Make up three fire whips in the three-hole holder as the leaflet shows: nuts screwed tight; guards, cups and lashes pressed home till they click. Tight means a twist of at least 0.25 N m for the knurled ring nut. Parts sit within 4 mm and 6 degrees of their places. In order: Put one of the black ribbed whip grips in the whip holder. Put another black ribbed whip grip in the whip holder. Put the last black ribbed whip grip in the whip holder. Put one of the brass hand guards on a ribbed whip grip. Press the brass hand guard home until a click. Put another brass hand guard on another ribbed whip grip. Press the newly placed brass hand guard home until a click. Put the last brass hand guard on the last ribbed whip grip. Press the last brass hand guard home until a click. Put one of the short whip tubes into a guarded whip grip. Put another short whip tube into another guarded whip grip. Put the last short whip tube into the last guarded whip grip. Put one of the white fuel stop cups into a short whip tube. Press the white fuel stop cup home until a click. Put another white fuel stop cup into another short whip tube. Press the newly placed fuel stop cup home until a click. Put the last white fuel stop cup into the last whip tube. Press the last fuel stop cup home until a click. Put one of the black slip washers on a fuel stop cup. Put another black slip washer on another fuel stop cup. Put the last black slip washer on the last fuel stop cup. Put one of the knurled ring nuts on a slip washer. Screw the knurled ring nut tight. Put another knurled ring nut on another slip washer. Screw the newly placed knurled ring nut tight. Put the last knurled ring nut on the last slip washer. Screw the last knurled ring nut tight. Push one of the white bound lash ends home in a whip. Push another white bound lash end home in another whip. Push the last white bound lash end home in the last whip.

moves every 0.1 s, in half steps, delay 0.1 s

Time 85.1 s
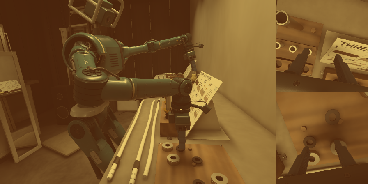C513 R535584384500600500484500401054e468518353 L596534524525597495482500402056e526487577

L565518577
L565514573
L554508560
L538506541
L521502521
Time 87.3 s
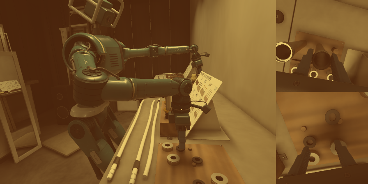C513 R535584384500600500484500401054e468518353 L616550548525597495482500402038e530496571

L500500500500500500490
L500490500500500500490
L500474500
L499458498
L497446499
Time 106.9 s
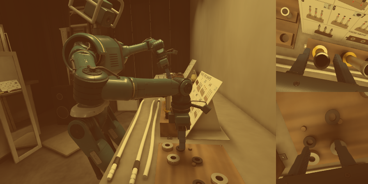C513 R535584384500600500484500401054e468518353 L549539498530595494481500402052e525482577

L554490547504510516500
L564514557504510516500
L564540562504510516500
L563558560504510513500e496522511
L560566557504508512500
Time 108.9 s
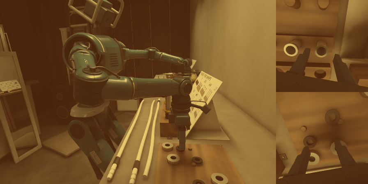C513 R535584384500600500484500401054e468517353 L584577535500600500463500407052e526500578

L500530500
L500516500
hold
L500500500
hold
L500500500500500500460
L500500500500500500460
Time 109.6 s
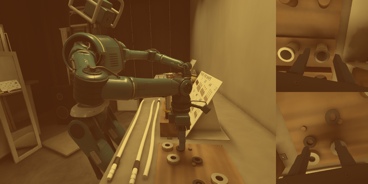C513 R535584384500600500484500401054e468517353 L584582535500600500463500407052e526502577

L500500500500500500460
L500500500500500500460
L500500500500500500466
hold
L500498500
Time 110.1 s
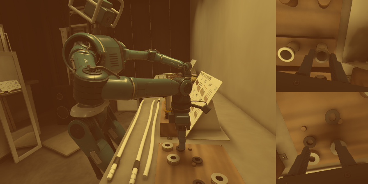C513 R535584384500600500484500401054e468517353 L584582535500600500463500407033e526502577

L500484500
L500468500
L500456500
L496450497e496472509
L488442488e497468508
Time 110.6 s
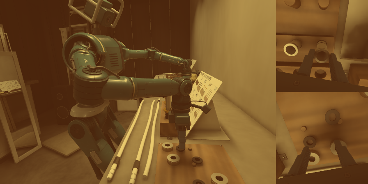C513 R535584384500600500484500401054e468518353 L584573535500600500463500407033e525498579

L479436477
L471428463
L463422453
L462420445
L462424441
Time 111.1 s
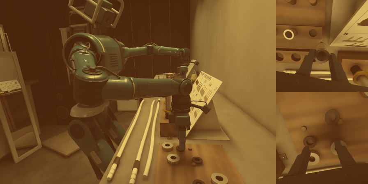C513 R535584384500600500484500401054e468518353 L577555526501600500463500407033e524491580

L463426436
L463430434
L463434429e515462463
L463440425e516462456
L458446420e516464452
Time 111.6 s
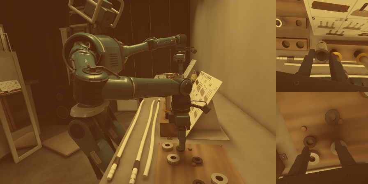C513 R535584384500600500484500401054e468517353 L567535507501600500463500407033e527482574

L457452418e517468445
L456458417e517474440
L455466413e515476437
L454472411500500500500
L452478412
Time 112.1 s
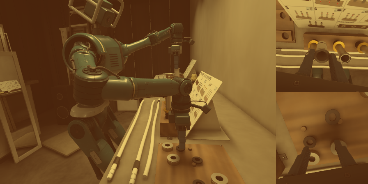C513 R535584384500600500484500401054e468518353 L554523484500600500463500407033e531473558

L449484411
L446490413500500500500
L446496413
L445498411
L444502414
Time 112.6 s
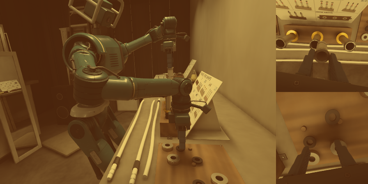C513 R535584384500600500484500401054e468518353 L539520459500600500463500407033e533469537

L445506420
L455506437
L470506457
L485504478
L496500493
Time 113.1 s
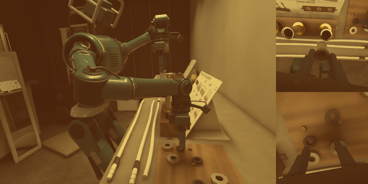C513 R535584384500600500484500401054e468518353 L527521442500600500463500407033e531468518

hold
hold
L509502496
L520504490
L527506487
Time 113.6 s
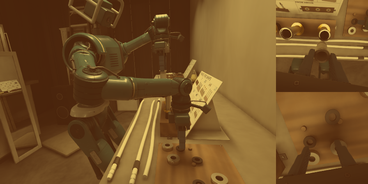C513 R535584384500600500484500401054e468518353 L529521441500600500463500407033e531468517

L527508487
L520512490
L511514495
L504516498
L500520500
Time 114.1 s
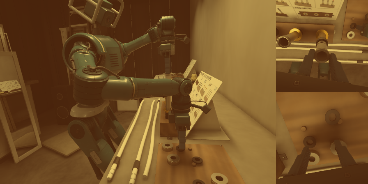C513 R535584384500600500484500401054e468518353 L534524438500600500463500407033e531470514

L500532500
L501542502
L500550500
L500550500
L500538500
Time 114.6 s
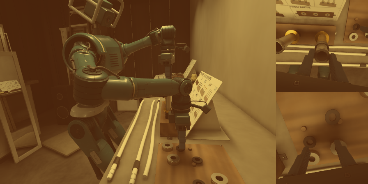C513 R535584384500600500484500401054e468518353 L534535438500600500463500407033e532475514

L502522499
L500510500
hold
hold
hold
L503504501
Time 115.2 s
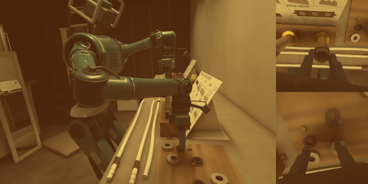C513 R535584384500600500484500401054e468518353 L533540438500600500463500407033e533478514

L503506501
L501506502
hold
L500500500
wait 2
L500498500
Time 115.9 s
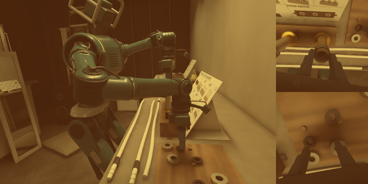C513 R535584384500600500484500401054e468518353 L534541438500600500463499407033e533478514

L498496501
L500498500
L501502502
L501504502
L500502500
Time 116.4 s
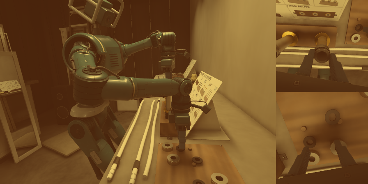C513 R535584384500600500484500401054e468518353 L534540439500600500463499407033e533478514

hold
hold
L500500500502500499510
L500500500502500499507
hold
hold
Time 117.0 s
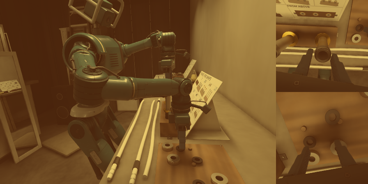C513 R535584384500600500484500401054e468518353 L534541439500600500463500407040e533478514

hold
L500496500
L500490500
hold
hold
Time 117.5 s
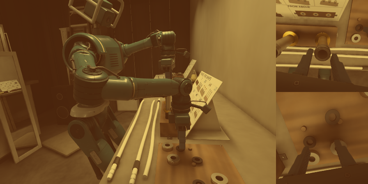C513 R535584384500600500484500401054e468518353 L534539439500600500463500407040e533477514

hold
L500500500500500500474
L500502500
hold
hold
hold
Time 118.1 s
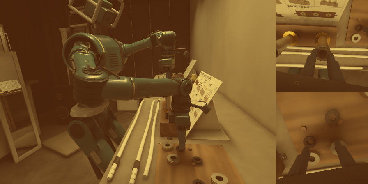C513 R535584384500600500484500401054e468518353 L534540439500600500463500407015e533478514

hold
L500502500
L500506500
L500508500
L500510500
L500508500
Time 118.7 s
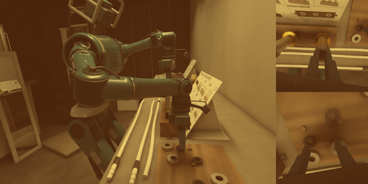C513 R535584384500600500484500401054e468518353 L534541439500600500463500407014e533478514

hold
hold
L500508500
L500514500
L501518502500500500500
L501522502
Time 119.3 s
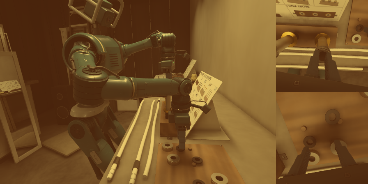C513 R535584384500600500484500401054e468518353 L534542438500600500463500407014e533479514

L501522502
hold
L501516502
L501508502
L501504502
L500500500
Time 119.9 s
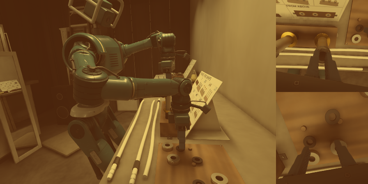C513 R535584384500600500484500401054e468518353 L534542439500600500463500407014e533479514

L500498500
hold
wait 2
L501498502
L501496502
L501496506
